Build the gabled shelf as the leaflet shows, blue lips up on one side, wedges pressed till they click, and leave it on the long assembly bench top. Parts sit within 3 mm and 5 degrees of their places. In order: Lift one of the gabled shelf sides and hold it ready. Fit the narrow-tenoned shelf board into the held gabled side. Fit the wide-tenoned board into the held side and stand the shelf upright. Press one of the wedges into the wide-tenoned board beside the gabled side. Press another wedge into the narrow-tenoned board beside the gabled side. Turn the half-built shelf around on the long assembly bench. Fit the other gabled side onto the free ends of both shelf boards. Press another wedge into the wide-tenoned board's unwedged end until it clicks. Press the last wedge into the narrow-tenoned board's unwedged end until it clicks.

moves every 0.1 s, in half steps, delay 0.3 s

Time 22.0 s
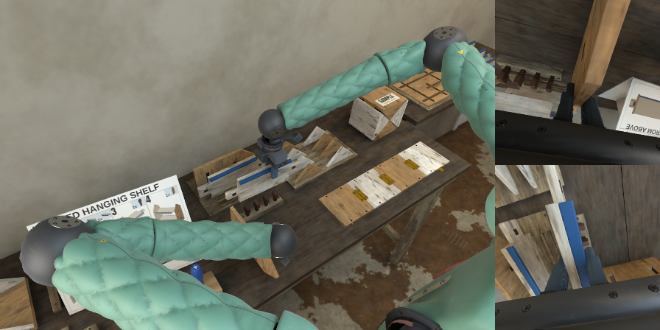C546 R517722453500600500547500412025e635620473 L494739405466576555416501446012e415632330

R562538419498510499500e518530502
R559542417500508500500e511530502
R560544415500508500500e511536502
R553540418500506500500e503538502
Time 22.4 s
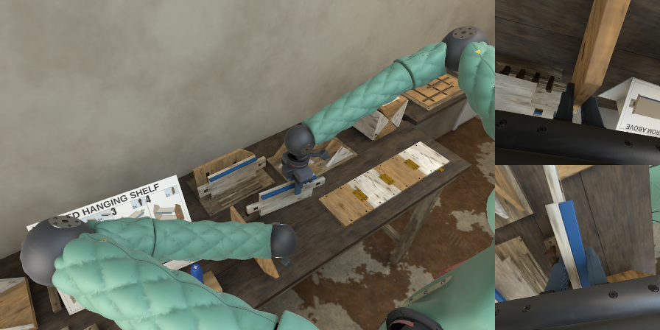C546 R532727439500600500541500409025e643622473 L494739405466576555416501446012e415632330

R544542421498504499500e492540502 Le501500503
R512536438e466536501
R481526459e451528502
R480512480e466516501
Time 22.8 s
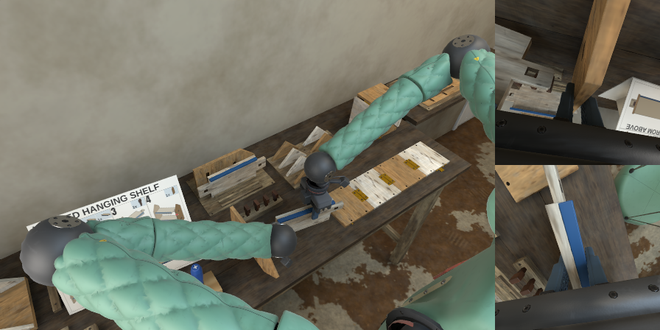C546 R545738419500600501535500406025e645631473 L494739405466576555416501446012e415632331

hold
R499494497501500503500
hold
R503496499
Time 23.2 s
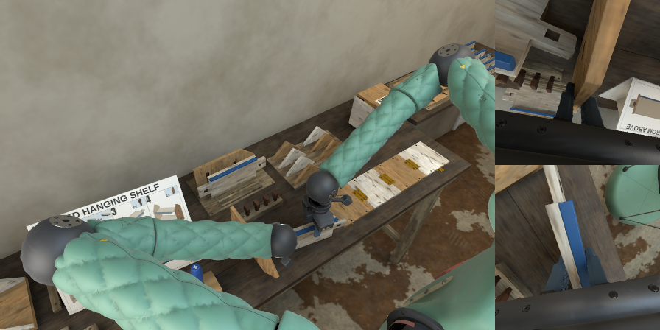C546 R544743412501600500535499406025e639634473 L494739406466576555416501446012e415632331

hold
hold
R499498497
R498498496 L499496497
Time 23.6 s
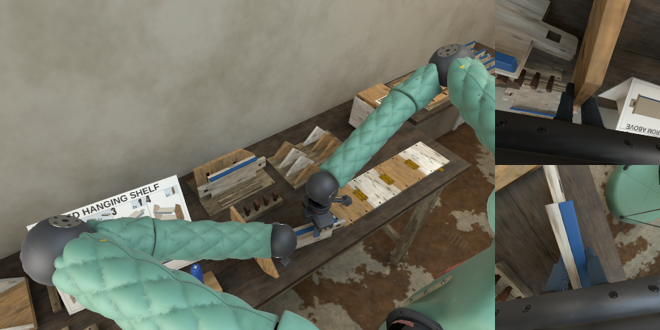C546 R544743412500600500535500406025e639634473 L494739405466576555416501446012e415632331

R499496497 L501496496
hold
hold
hold
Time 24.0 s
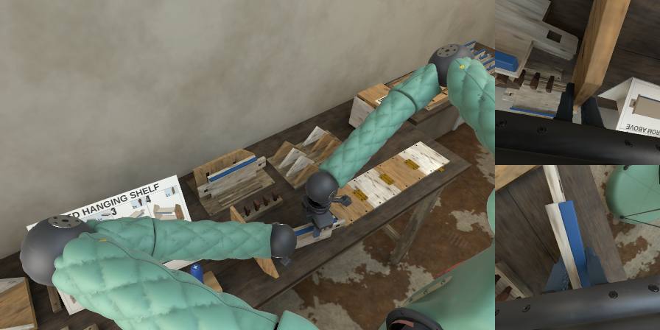C546 R543743412500600500535500406025e638634473 L493739405466576555416501446012e415632330

R499496497
R494496494
R492496490
R494496491
R494496494
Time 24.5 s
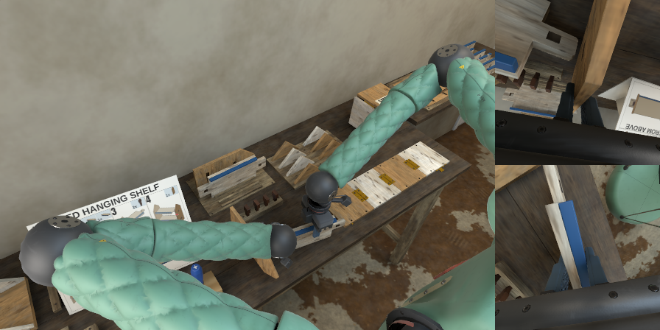C546 R543743412500600500535500406025e638634473 L494739405466576555416501446012e415632330

R497496493
R501496491
R501496496500498500500
R496496502500496500500
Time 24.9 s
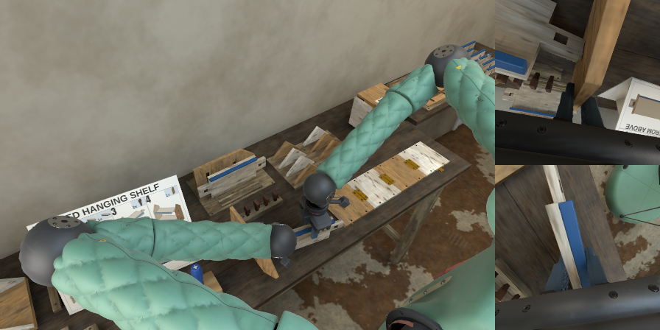C546 R541743410500600500535500406025e636635473 L493739405466576555416501446012e415632330

R494496506500494500500
R494496506500492500500
R496496507502492501500
R495496508502492501500
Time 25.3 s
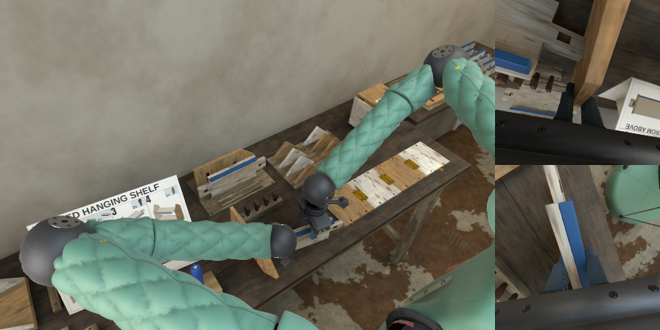C546 R541743410500600500537500407025e635634473 L494739405466576555416501446012e415632330

R495496508500492500500 L501496498
R495496508500492500500
R496496507500494500500
R496496507500494500500
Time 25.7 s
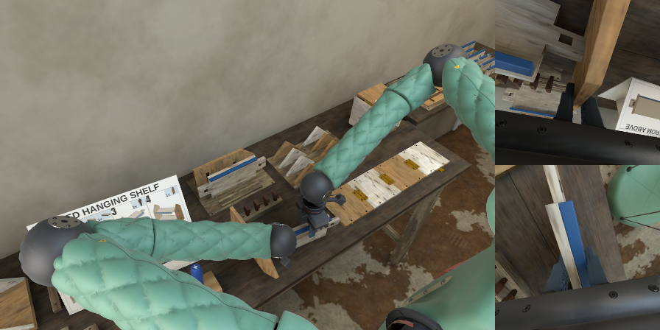C546 R539743412500600500542500409025e634634473 L493739405466576555416501446012e415632330

R493496507500492500500
R493496507502492501500
R494496506501492503500e489494498
R492496505499494502500e491496499
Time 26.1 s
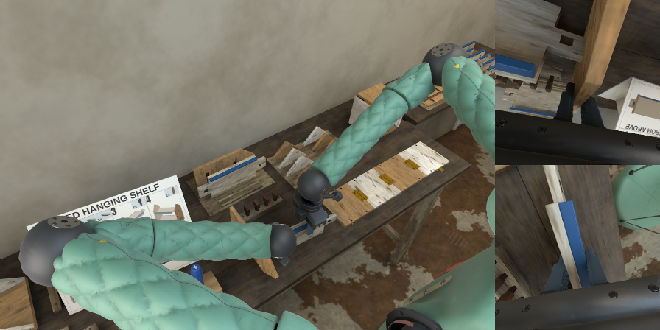C546 R538743414501600500547500412025e634633473 L493739405466576555416501446012e415632330

R492496502500494500500
R493496500
R492496497500498500500
R492498495
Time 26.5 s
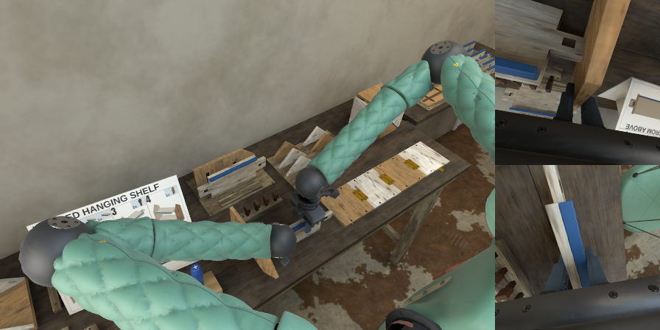C546 R536743416500600500552500415025e632632473 L493739405466576555416501446012e415633330

R493498493
R494496491
R494496491
R493496493
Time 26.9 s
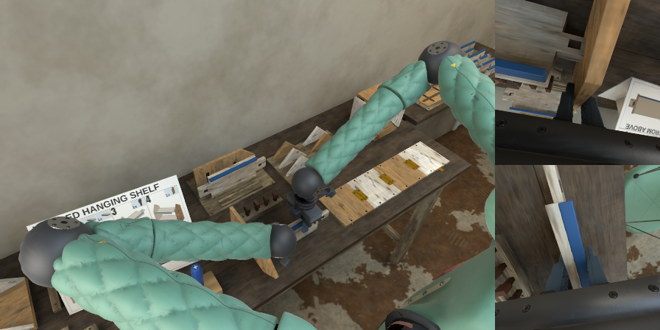C546 R534743415500600500554500416025e630632473 L493739405466576555416501446012e415633330

R493496493
R493496493
R493496493
R493496493
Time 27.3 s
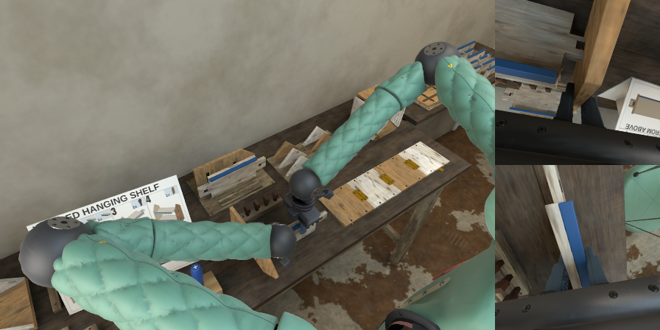C546 R532743414501600500554500416025e628632473 L493739405466576555416501446012e415633330

R493498493
R493498493
R493496493
R493496493
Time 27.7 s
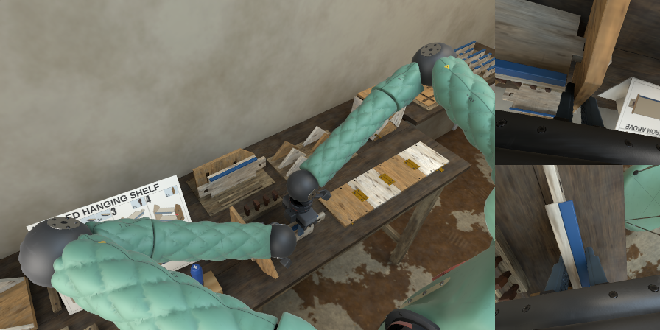C546 R530743413501600500553500416025e626632473 L493739405466576555416501446012e415633330

R494496494
hold
hold
hold
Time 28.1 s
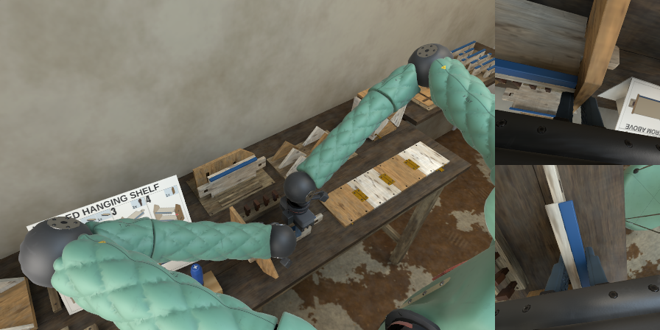C546 R528743412501600500554500416025e623633472 L493739405466576555416501446012e415633330

R501498498500500500513
hold
R501496498
hold
hold
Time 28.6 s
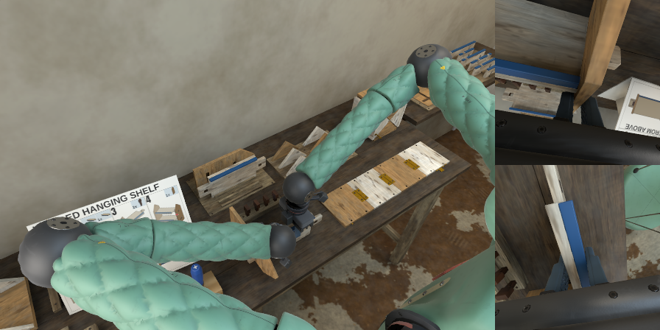C546 R528743411501600500554500416037e623633472 L493739405466576555416501446012e415633330

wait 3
R503490499
R501470498
R500444500
R498420503
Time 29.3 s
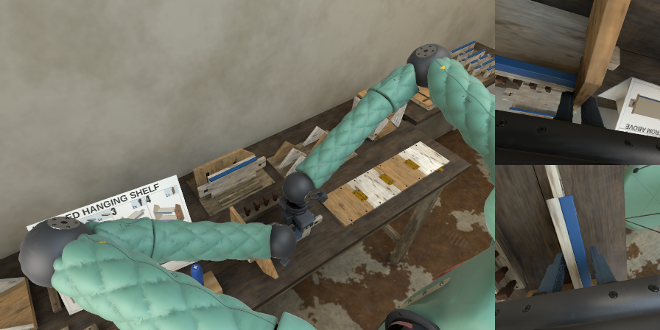C546 R528743411501600500554500416038e623633472 L493739405466576555416501446012e415633330

R489420517e514456500
R472446544e501468498
R454470570e494488498
R445488584e488504500
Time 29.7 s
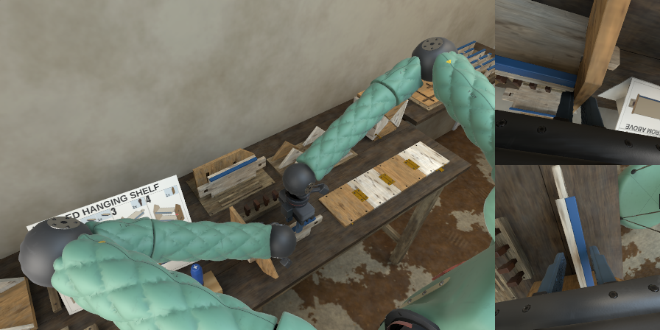C546 R527732412501600500553500415038e625627472 L493739405466576555416501446012e415633330

R444496585e479512499
R443496584e477510499
R446498582e471512498
R447496582e466518497
